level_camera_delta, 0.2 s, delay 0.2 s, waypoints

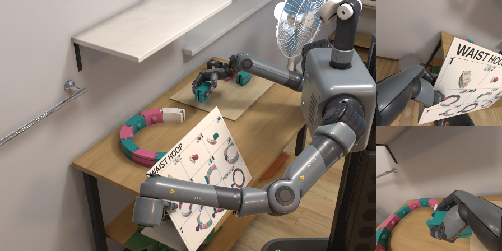R 30 1072 1796, -44 57 -69, -85 0 53, 32, tips 17 19 124, 25 68 125, 6 67 125, -15 75 121. L -71 1056 1109, 67 50 55, 74 -51 -44, 0, tips 17 -39 124, 24 -52 125, 6 -53 124, -13 -54 121. Camera 1205, -1 57 82, 100 2 0

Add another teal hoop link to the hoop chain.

R448504416500498500486t505535489i498480494m500486495r500500500 L500499501500500500500t507469485i498522490m500508496r500503499
